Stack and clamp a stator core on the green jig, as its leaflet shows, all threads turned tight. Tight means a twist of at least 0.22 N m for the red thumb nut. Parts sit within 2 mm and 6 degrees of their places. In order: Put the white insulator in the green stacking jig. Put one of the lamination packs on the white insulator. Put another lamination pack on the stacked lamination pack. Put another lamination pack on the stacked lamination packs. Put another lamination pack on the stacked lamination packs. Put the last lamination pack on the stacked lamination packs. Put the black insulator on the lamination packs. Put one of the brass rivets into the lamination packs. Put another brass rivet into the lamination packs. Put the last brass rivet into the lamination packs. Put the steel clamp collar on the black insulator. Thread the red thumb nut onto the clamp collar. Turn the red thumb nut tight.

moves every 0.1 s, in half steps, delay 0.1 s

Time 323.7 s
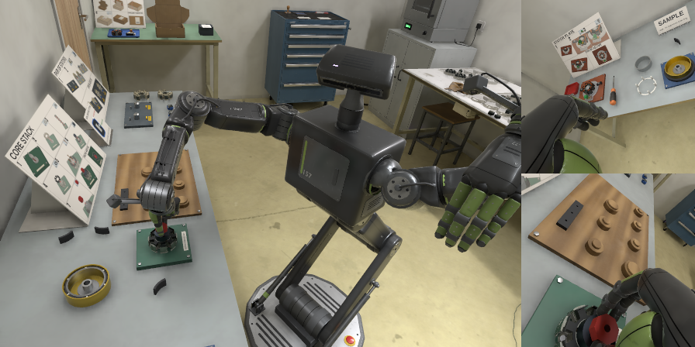C534 R443676433501600501487500599025t514526624i524566625m506567625r490542556l478542551e459606478 L584585350501600500576499565096t515512623i521394624m504394625r487393622l472396602e657583388

hold
R501496502500500500500
Rt504519495i498491498r499501500
Rt502511498i499495499m500494498
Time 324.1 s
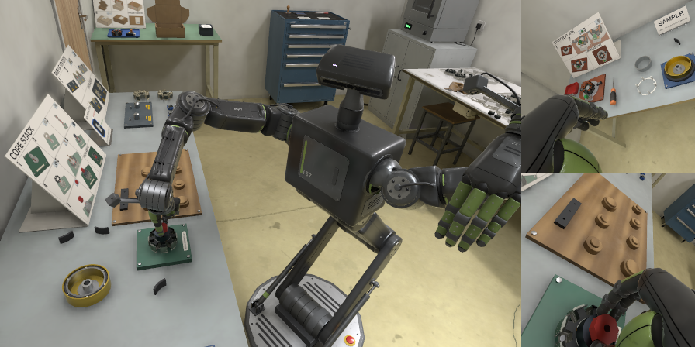C534 R444676433501600501487499599025t514526624i524566625m506567625r490542556l478542551e459606477 L584585350501600500576499565096t515512623i521394624m504394625r487393622l472396602e657584388

R501498502t500502500i500499500m500499500r501500500
Rt499498500i500501500m500502500r501499500
Rt499496500i500504500m500504500
R501498502500494500500t500493500i500507500m500507500r500499501l500499501
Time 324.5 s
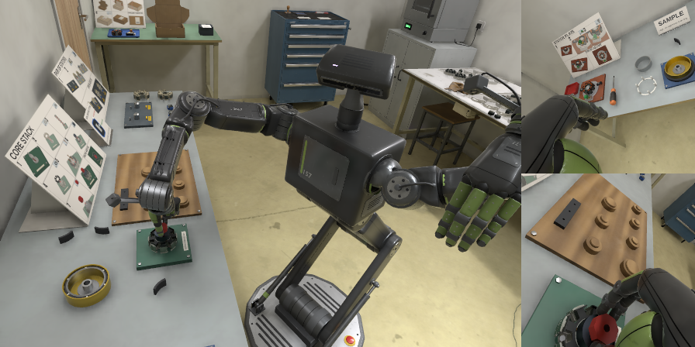C534 R444676433501600501487500599030t514524624i524568626m506570626r491542556l478542551e459606477 L584585350501600500576499565096t515512623i521394624m504394625r487393622l472396602e657584388

R501498504500476500500i500508500r499499502l501497503
R499500504500450500500t501497500i500505500r499499506l500499504e499480517
R499498504500422500500m500501500r499499504l500499503
R499498502500402500500l500500506
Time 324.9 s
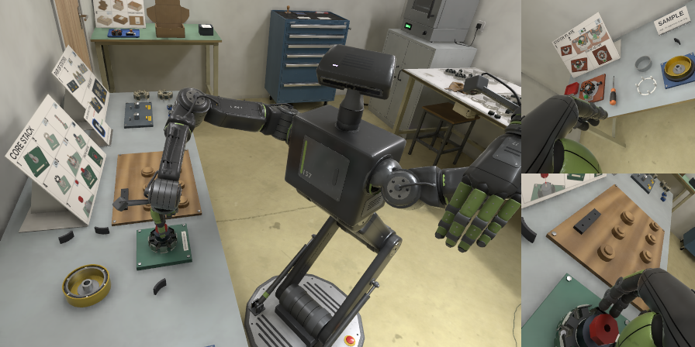C534 R443676433501600501444500583041t515519624i524575626m506575626r490540561l478540555e458602481 L584585350501600500576499565096t515512623i521394624m504394625r487393622l472396602e657584388

R499498502500396500500i499499500r500501504e491470559
R501498502500394500500
R501498502500394500500
R501498502499394498500r500500502e488492591
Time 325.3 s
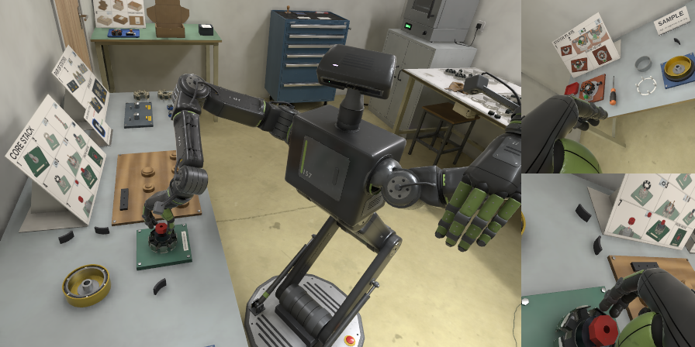C534 R444676433501600501404501528041t515519624i523574626m506575626r490541564l478540559e456598495 L584585350501600500576499565096t515512623i521394624m504394625r487393622l472396602e657584388

R501498502499392498500e485516603
R501498502500392500500r500499501
R499500504498396501500
R499500502498400499500
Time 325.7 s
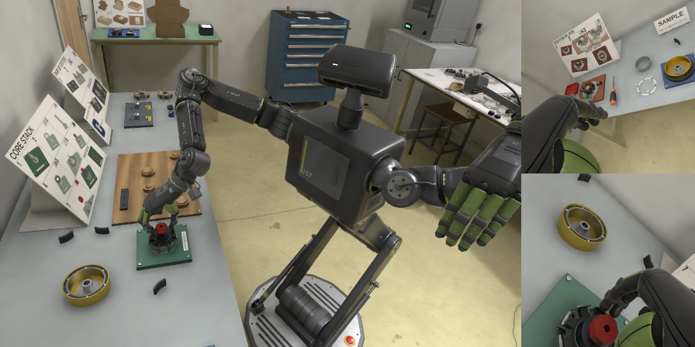C534 R444676433501600501414502450040t515519624i523574626m506575626r490540566l478540559e454602517 L584585350501600500576499565096t515512623i521394624m504394625r487393622l472396602e657584388

R499500502498412499500
R499498502499422498500e507510544
R498498501499428498500
R496498499498434501500
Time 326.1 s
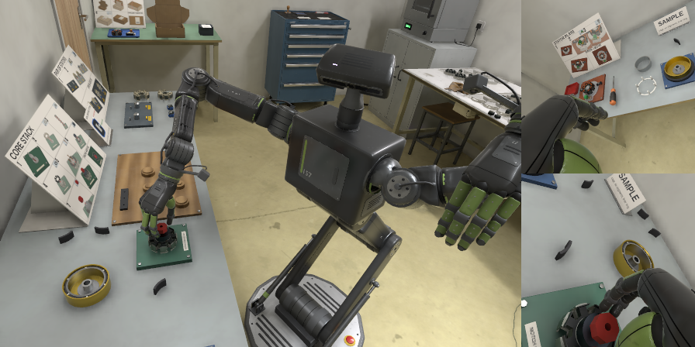C534 R445676433502600501459502409040t515519624i523574626m506575626r490540566l478540559e455605528 L584585350501600500576499565096t515512623i521394624m504394625r487393622l472396602e657584388

R496500501498436501500e495536512
R499500502500434500500
R499500502500432500500
R498498501500430500500
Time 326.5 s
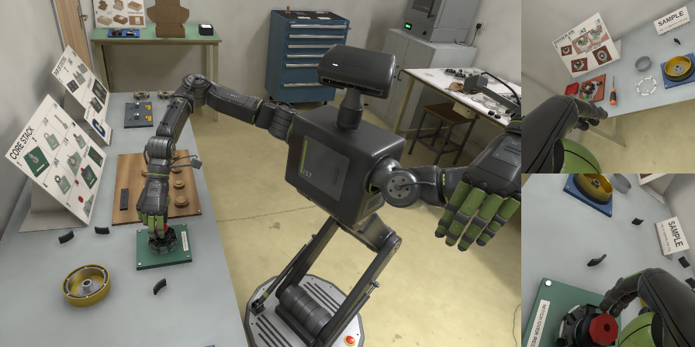C534 R444676433501600501506501400040t515519624i523574626m506575626r490540566l478540559e454612529 L584585350501600500576499565096t515512623i521394624m504394625r487393622l472396602e657584388

R500498500499424498500
R500500500499412498500
R501500502500400500500
R501500502498392501500e488518405
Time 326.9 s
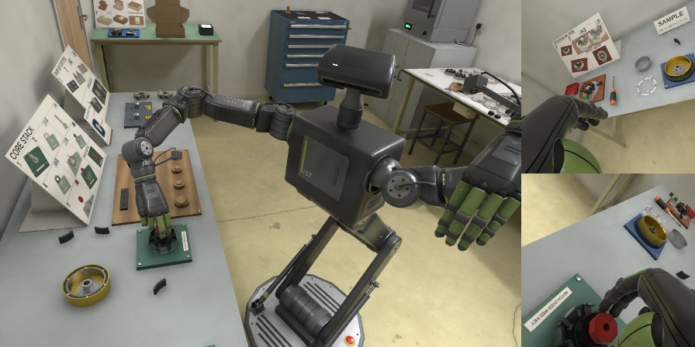C534 R444676433501600500572499431040t515519624i523574626m506575626r490540566l478540559e451619518 L584585350501600500576499565096t515512623i521394624m504394625r487393622l472396602e657584388

R500498500500392500500
R500498500500392500500
R501500502501398502500e511498398
R501500502501420502500
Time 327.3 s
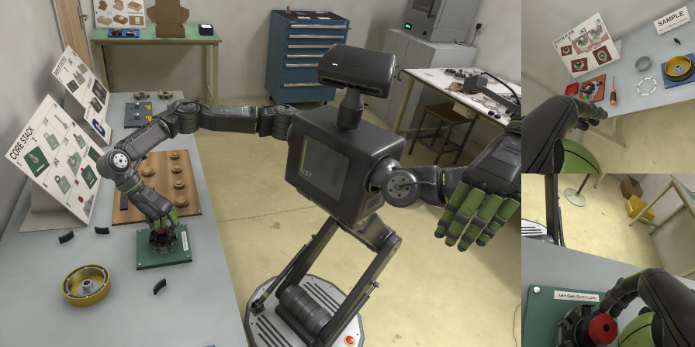C534 R444676433502600499600498501040t515519624i523574626m506575626r490540566l478540559e451621496 L584585350501600500576499565096t515512623i521394624m504394625r487393622l472396602e657584388

R501496502502446501500
R499496504502474501500
hold
R499500504501500502500
